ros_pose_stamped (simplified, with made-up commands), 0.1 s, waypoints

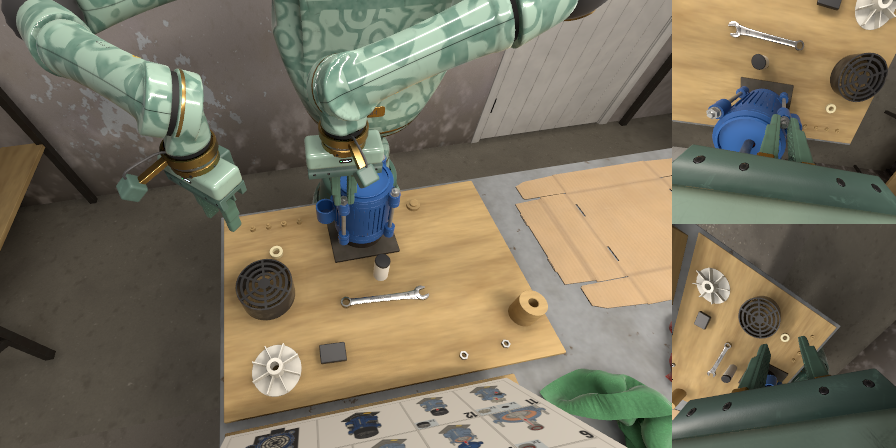R 445 -279 1034, 0 1 -100, -61 -79 0, 40. L 406 -82 1017, 0 0 -100, 4 -100 0, 12. Base. Camera 800 -112 1483, -59 2 -81, 7 100 -2
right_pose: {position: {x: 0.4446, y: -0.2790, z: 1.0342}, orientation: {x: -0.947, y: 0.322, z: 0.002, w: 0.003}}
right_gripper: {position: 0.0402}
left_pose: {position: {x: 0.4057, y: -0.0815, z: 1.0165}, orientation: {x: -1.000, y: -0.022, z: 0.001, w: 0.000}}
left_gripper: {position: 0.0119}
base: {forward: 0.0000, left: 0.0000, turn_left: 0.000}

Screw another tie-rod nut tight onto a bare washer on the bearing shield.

right_pose: {position: {x: 0.4451, y: -0.2799, z: 1.0343}, orientation: {x: -0.946, y: 0.324, z: 0.001, w: 0.002}}
left_pose: {position: {x: 0.4044, y: -0.0828, z: 1.0171}, orientation: {x: -1.000, y: -0.029, z: 0.002, w: -0.002}}
left_gripper: {position: 0.0000}
base: {forward: -0.0002, left: -0.0001, turn_left: 0.000}
